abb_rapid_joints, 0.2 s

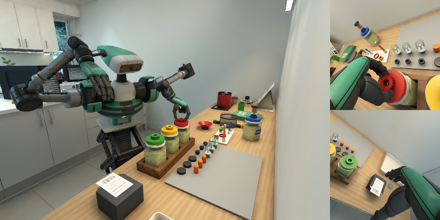R joints 116 70 -57 118 -84 98 -146, 423 -240 366, 0 -1 -100, 96 27 0, 96, tips 15 -12 123, 21 106 124, 4 106 125, -13 107 122, -28 104 102. L joints 140 46 -116 129 84 -102 132, 433 192 175, 1 1 -100, -54 -84 -1, 34, tips 15 -22 124, 24 -71 125, 6 -71 126, -10 -40 66, -22 -39 60. Torso joints 191. Base. Camera 1115 -442 491, -77 58 -27, 61 79 -1
T_ROB_R: MoveAbsJ [115.9,70.0,-56.9,117.8,-84.1,98.4,-145.9], vmax, fine, tool0;
T_ROB_R: g_MoveTo 96.0;
T_ROB_R: Set_thumb [15.0,-12.1,123.1];
T_ROB_R: Set_index [21.1,105.7,124.2];
T_ROB_R: Set_middle [4.0,106.3,125.3];
T_ROB_R: Set_ring [-12.5,106.7,121.6];
T_ROB_R: Set_little [-28.1,104.4,102.2];
T_ROB_L: MoveAbsJ [139.7,45.9,-116.3,128.5,84.5,-102.2,131.7], vmax, fine, tool0;
T_ROB_L: g_MoveTo 33.8;
T_ROB_L: Set_thumb [14.7,-22.2,124.4];
T_ROB_L: Set_index [23.6,-71.3,125.2];
T_ROB_L: Set_middle [6.3,-70.7,125.6];
T_ROB_L: Set_ring [-10.0,-40.0,66.0];
T_ROB_L: Set_little [-21.6,-39.1,59.7];
Set_torso [190.5];
Set_base [0.0,0.0,0.0];

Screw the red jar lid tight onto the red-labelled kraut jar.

T_ROB_L: MoveAbsJ [139.7,45.9,-116.2,128.4,84.6,-102.3,131.8], vmax, fine, tool0;
T_ROB_L: g_MoveTo 31.3;
T_ROB_L: Set_thumb [15.2,-26.6,123.4];
T_ROB_L: Set_index [23.6,-67.4,125.2];
T_ROB_L: Set_middle [6.2,-68.3,124.3];
T_ROB_L: Set_ring [-10.1,-40.3,65.3];
T_ROB_L: Set_little [-21.4,-39.1,59.9];
Set_base [0.1,0.2,0.0];
